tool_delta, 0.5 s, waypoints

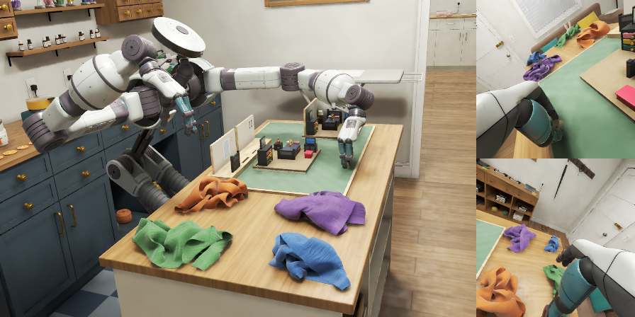R -212 370 1358, 1 100 0, 68 -1 -73, 119, tips 21 -14 152, 30 130 154, 6 130 155. L 363 636 1640, -2 100 -2, 41 3 91, 5, tips 21 -40 153, 23 -78 155, 9 -54 92. Base. Camera 670, -2 34 94, 100 7 0

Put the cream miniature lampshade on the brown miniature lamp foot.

R500500500t500500500m500500500 L533510459504497500495t501491497i501509497m500500492 B500500500
